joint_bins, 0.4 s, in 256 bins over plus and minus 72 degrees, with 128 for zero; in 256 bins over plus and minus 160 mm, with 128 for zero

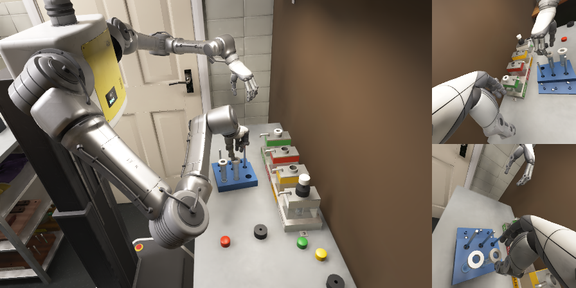R joints 38 30 -65 120 31 -67 27, 491 38 1011, 1 1 -100, 51 86 1, 42, tips 14 21 134, 25 80 135, 7 80 135, -11 44 71. L joints 17 70 -23 122 72 -58 -2, 549 343 1099, 0 0 -100, -70 71 0, 70, tips 12 -8 134, 25 -94 136, 7 -94 136, -12 -94 132. Torso joints 921. Base. Camera 431 -769 1615, -1 82 -57, 100 -3 -7

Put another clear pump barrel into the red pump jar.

128 128 127 128 128 128 127 104 128 128 128 128 128 128 128 128 128 128 128 128 128 128 128 128 128 128 128 171 128 128 128 128 128 128 128 128 128 128 128 128 128 128 128 128
